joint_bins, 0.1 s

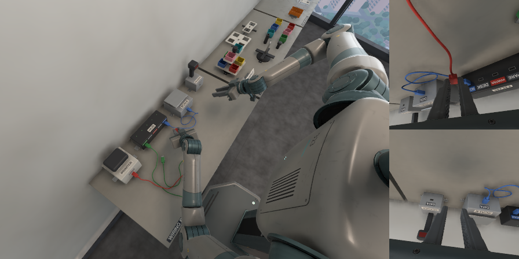R joints 22 78 -68 126 -2 -47 87, 500 -432 151, 71 0 -70, 0 100 0, 30. L joints 16 3 -54 95 -5 -59 28, 568 -140 68, 62 -39 -68, 53 85 -1, 17. Torso joints 873. Base. Camera 265 214 935, 23 -42 -88, -83 -55 4

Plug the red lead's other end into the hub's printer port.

128 128 128 128 128 128 128 59 126 123 132 126 114 122 138 0 128 128 128 128
